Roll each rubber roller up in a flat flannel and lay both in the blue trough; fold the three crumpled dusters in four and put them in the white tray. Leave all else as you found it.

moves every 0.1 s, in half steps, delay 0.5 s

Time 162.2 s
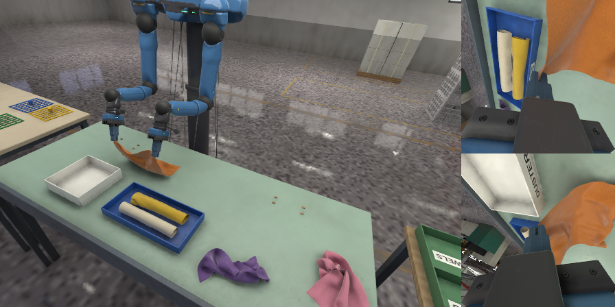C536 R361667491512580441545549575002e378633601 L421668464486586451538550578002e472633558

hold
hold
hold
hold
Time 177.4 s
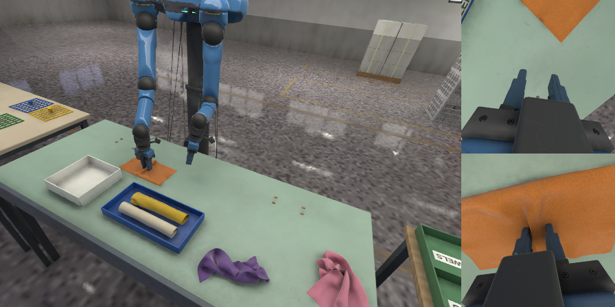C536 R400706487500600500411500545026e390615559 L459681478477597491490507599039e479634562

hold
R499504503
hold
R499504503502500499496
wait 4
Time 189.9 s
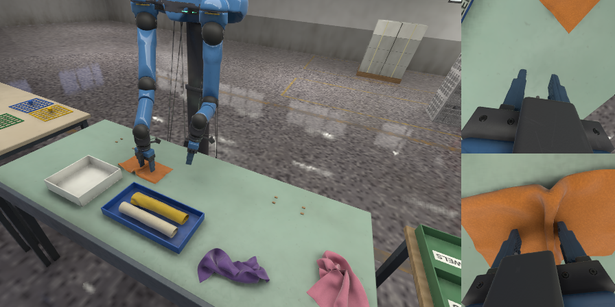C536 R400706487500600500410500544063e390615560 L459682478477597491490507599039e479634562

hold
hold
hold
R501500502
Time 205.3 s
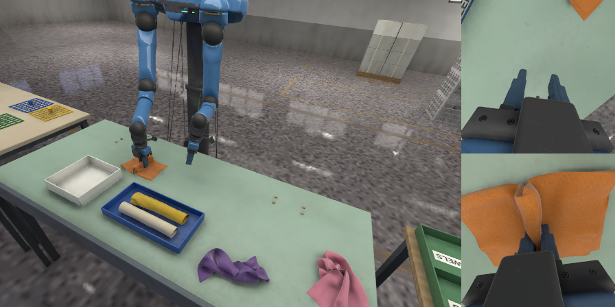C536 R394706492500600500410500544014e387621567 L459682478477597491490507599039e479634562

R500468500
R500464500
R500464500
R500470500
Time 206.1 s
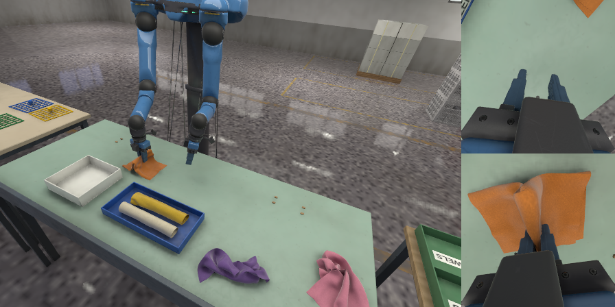C536 R394695492500600500410500544014e386623571 L459682478477597491490506599039e479634562

hold
hold
R500486500498500501500
R500470500498498501500
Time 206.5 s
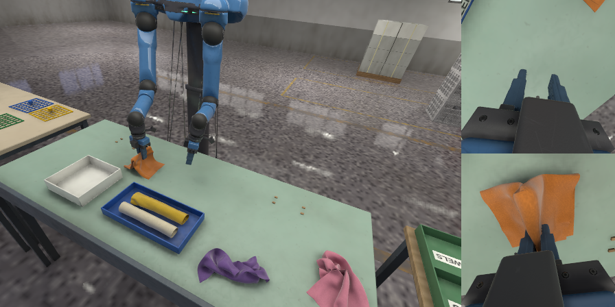C536 R394691493500600500410500544014e386623571 L459681478477597491490507599039e479634562

R500460500498498501500
R497456499498498501500
R497454499496496501500
R497456499497494503500
R500460500497494503500
R499466498496496501500
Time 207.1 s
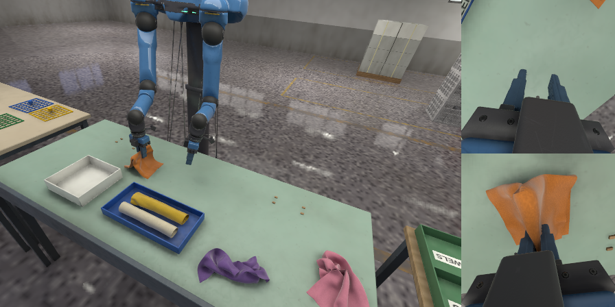C536 R394688492500600499410500544014e386623572 L459682478477597491490506599039e479634562

R496474499496494501500
R493478498497490503500
R490480495496486506500
R487480494494482506500
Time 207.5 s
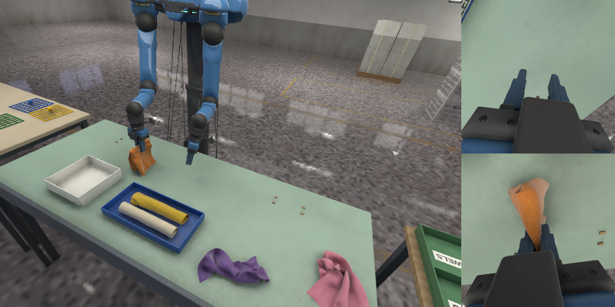C536 R394680492499600497409501542014e386624574 L459682478477597491490506599039e479634562

R484482495494478506500
R481482494494476506500
R479482492492472507500
R476484491492470509500
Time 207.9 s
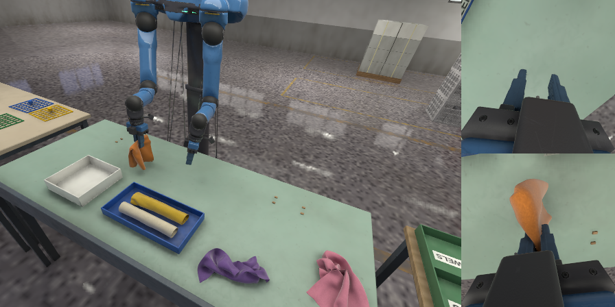C536 R393673492498600494407500537014e386625574 L459682478477597491490506599039e479634562

R476486491493470511500
R474486492493470511500
R474486490491468511500
R472486490492466513500
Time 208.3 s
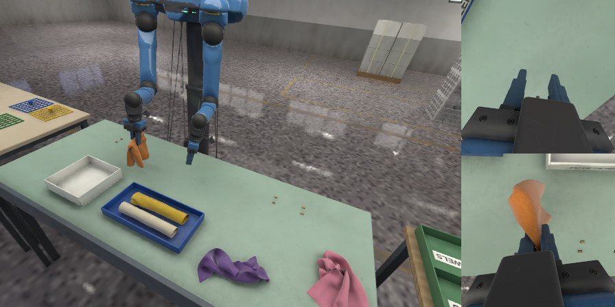C536 R390668490494599488402497520014e386625575 L459682478477597491490506599039e479634562

R472486492494466515500
R472488492494468515500
R474488490494470513500
R474488492495470512500
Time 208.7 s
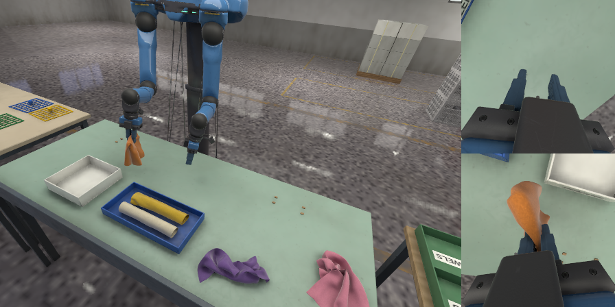C536 R384665488491598481401490497014e384626577 L459682478477597491490506599039e479634562

R476488491496472514500
R477490493496476514500
R479492494495478512500
R484492495495480512500
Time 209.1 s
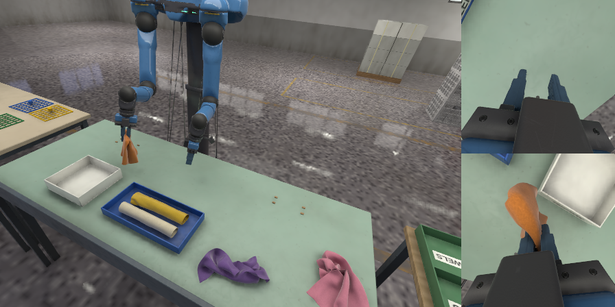C536 R379662486488596474405481475014e383627579 L459682478477597491490507599039e479634562

R485492494497482509495
R488494495498486507500
R493496498499492504500
hold
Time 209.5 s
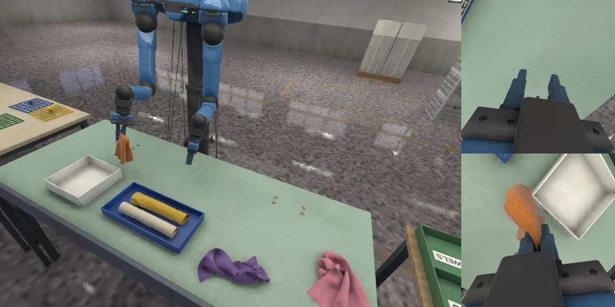C536 R372659484484593467417469454013e382627580 L459682478477597491490506599039e479634562

hold
hold
hold
hold
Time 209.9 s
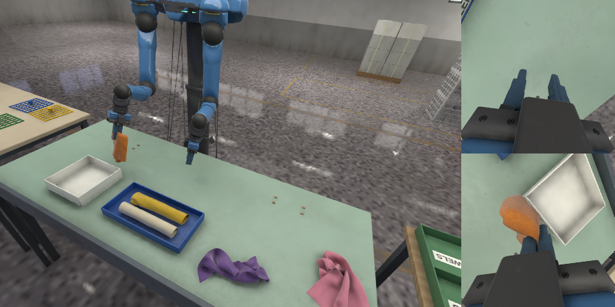C536 R369658483483591462426462444007e381628582 L459682478477597491490507599039e479634562

hold
hold
hold
hold
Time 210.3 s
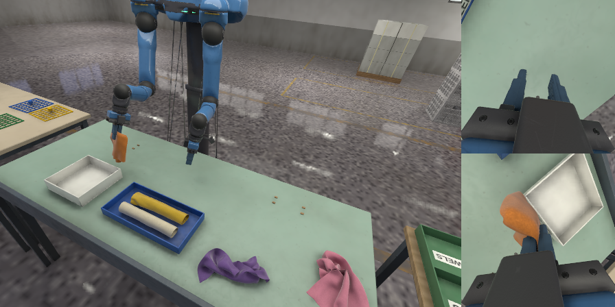C536 R369658483482591462427462443007e381628582 L459682478477597491490506599039e479634562

hold
hold
hold
hold
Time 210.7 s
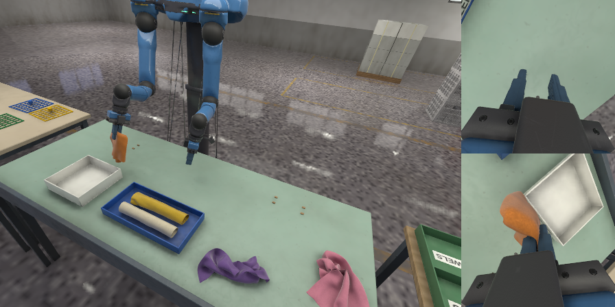C536 R369658483482591462427462443007e381628582 L459682478477597491490507599039e479634562

hold
hold
hold
hold
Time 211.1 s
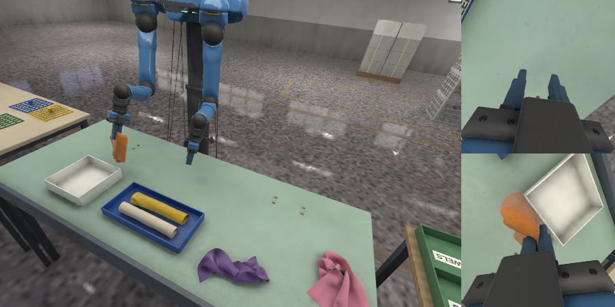C536 R369658483482591462427462443007e381628582 L459682478477597491490507599039e479634562

R498500501 B500500501
R495500504 B500500502
R493498504500502500500 B500500504
R492498507 B500500505
R490500508500502500500 B500500507
R486500509500504500500 B500500508
R482498510500504500500 B501500510
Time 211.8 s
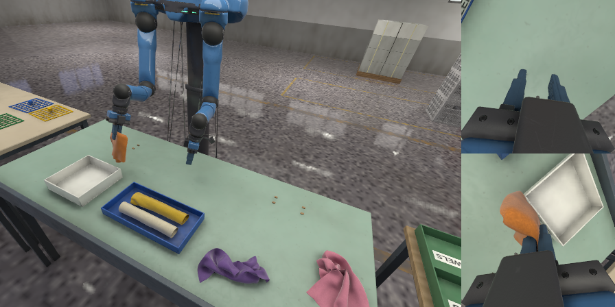C536 R369658483482591462427462443007e381628582 L459682478477597491490507599039e479634562

R479498513500504500500 B501500511
R477500514500506500500 B500500513
R476502516500506500500 B500500515
R475498519500506500500 B501500516
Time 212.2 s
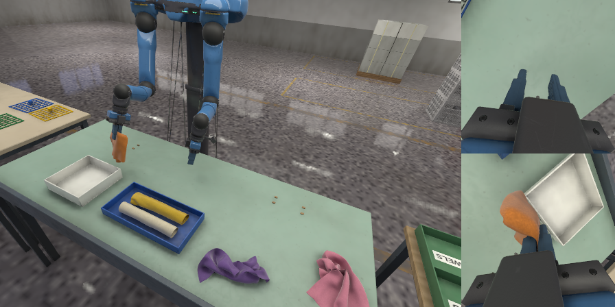C536 R369658483483591462427462443007e381628582 L461682478477597491489507599039e480634563

R472498518500508500500 B501500516
R468500519501508502500 B500500518
R467500521501508502500 B500500519
R467500521500508500500 B501500520
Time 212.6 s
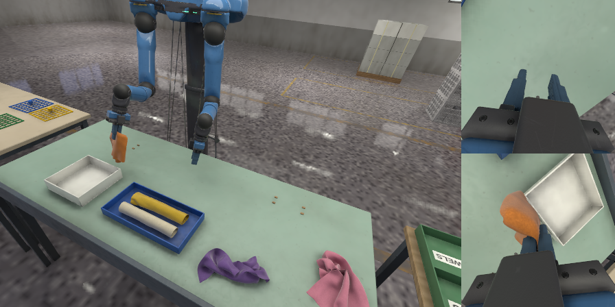C536 R369658483483591462427462443007e381629581 L466682479478597490485506599039e481634564

R465500522500508500500 B501499521
R463500523500508500500 B501499522
R462500525500508500500 B501500522
R460498526500510500500 B501500523
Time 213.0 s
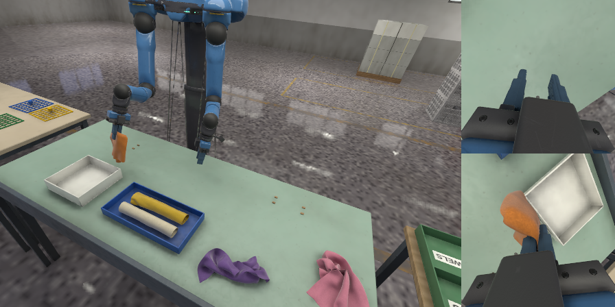C536 R369658483482591462427462443007e381630581 L472682480478597489480506598039e483634566

R460500526501510502500 B500500523
R462498525501510502500 B500500524
R460498526500510500500 B501500524
R460500526500508500500 B501500524
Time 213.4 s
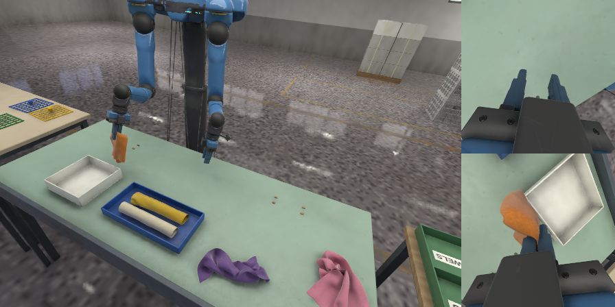C536 R369658483483591462427462443007e381631581 L480682483479597488474506596039e486634569

R459500524500508500500 B501500523
R460500526500510500500 B501500524
R460500526500510500500 B501500524
R462498525501510502500 B501500523
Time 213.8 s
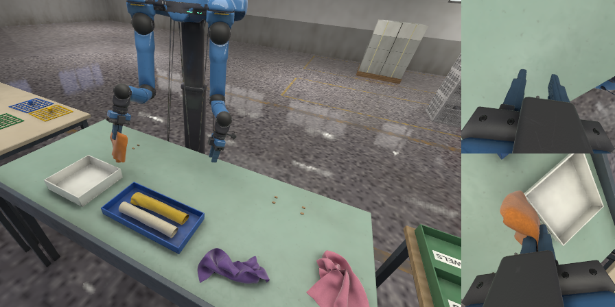C536 R369658483482591462427462443007e381632580 L490682486480597486466506594039e489634572

R462498525501510502500 B501499522
R463500523500508500500 B500499522
R463500523500508500500 B500500521
R466500524500508500500 B501500520
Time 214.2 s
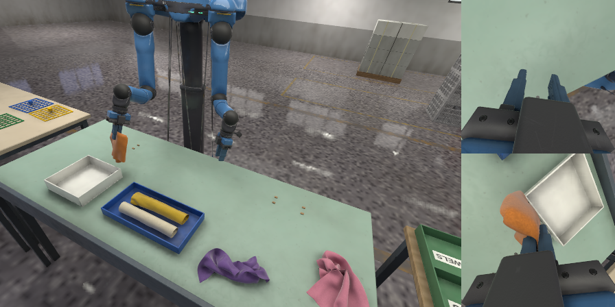C536 R369658483483591462427462443007e382633580 L498682489481597485460506591039e491634576

R467500521500508500500 B501500520
R470500518500508500500 B501500519
R472500518501506502500 B501500517
R472498518501506502500 B500500516
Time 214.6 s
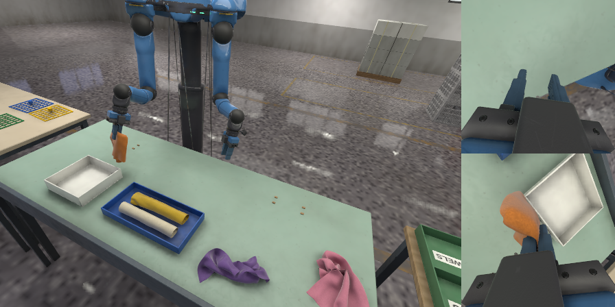C536 R369658483483591462427462443007e383634580 L507682494482597483453506588039e493634579

R473498515500506500500 B500500515
R478500516500506500500 B501500514
R479500513500506500500 B501500512
R482500510500504500500 B500500510
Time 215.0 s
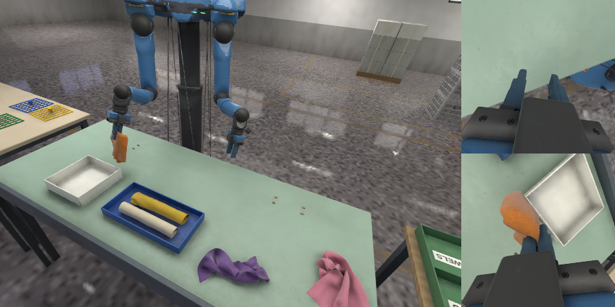C536 R369658483483591462427462443007e384634579 L514682498483597482448506585039e495634582

R484500509 B500500509
R486498509500502500500 B500500508
R489498506500504500500 B500500506
R493500504 B500500504
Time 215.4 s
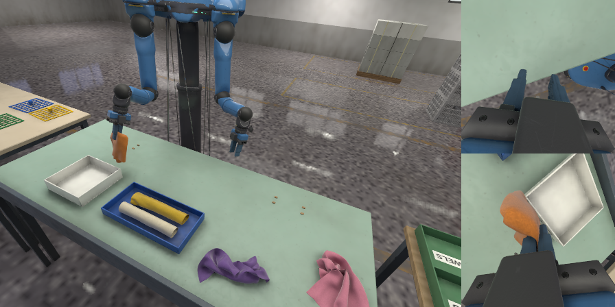C536 R369658483482591462427462443007e385634579 L519681502484597481444507583039e496634585

R495500504 B500500503
hold
hold
hold
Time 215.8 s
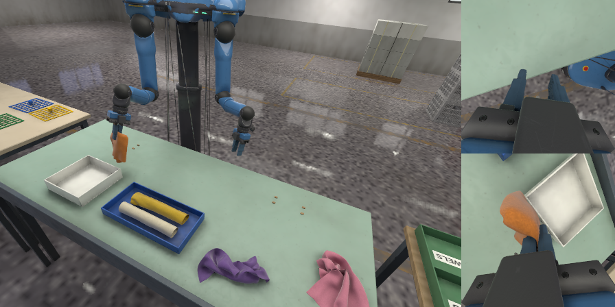C536 R369658482483591462427462443007e386634579 L522682504485597481442506581039e497634586

hold
hold
hold
hold
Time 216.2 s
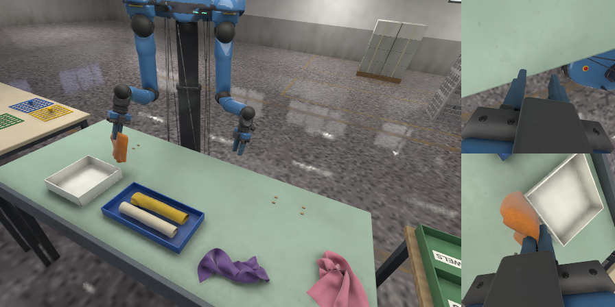C536 R369658482483591462427462443007e386634579 L522682504485597481441506581039e497634587

R482498483499494503500
R461498464498490507500
R449500453497486509500
R444500451497484511500
R438498446495484512500
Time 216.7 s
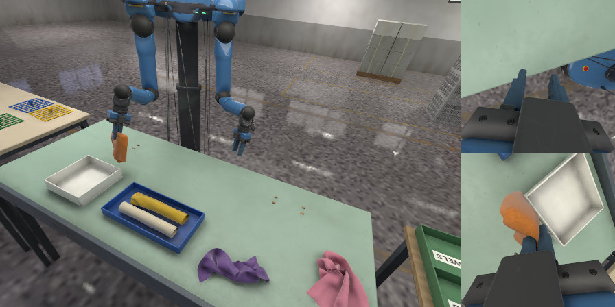C536 R369658483483591462427462443007e386634579 L522682504485597481441507581039e497634587

R435498443496482514500
R433498442496482514500
R432498440496482514500
R433498438496482514500
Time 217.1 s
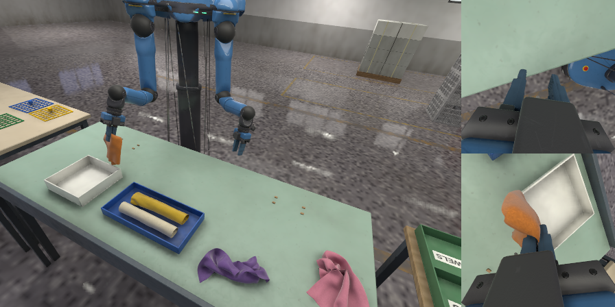C536 R364658477482590460432459440007e385634574 L522681504485597481441507581039e497634587

R437498436496484514500
R442498439495486512500
R447498441497488509500
R456498443498492507500
